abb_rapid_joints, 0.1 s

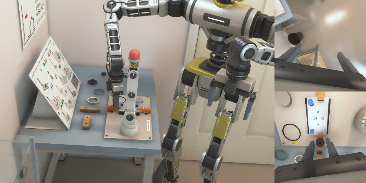R joints 70 64 -108 103 73 -57 87, 362 -318 62, -2 2 -100, 67 74 1, 35. L joints 90 38 -76 77 -93 104 -142, 528 235 353, 0 0 -100, 0 100 0, 110. Torso joints 454. Base. Camera 1469 452 936, -74 -44 -51, -55 83 8
T_ROB_R: MoveAbsJ [70.1,64.2,-108.3,103.0,72.9,-57.2,87.2], vmax, fine, tool0;
T_ROB_R: g_MoveTo 34.7;
T_ROB_L: MoveAbsJ [90.2,38.3,-75.7,76.7,-93.3,104.0,-142.0], vmax, fine, tool0;
T_ROB_L: g_MoveTo 110.0;
Set_torso [453.7];
Set_base [0.0,0.0,0.0];

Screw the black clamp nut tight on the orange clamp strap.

T_ROB_R: MoveAbsJ [69.8,63.9,-108.6,103.4,70.9,-57.1,88.2], vmax, fine, tool0;
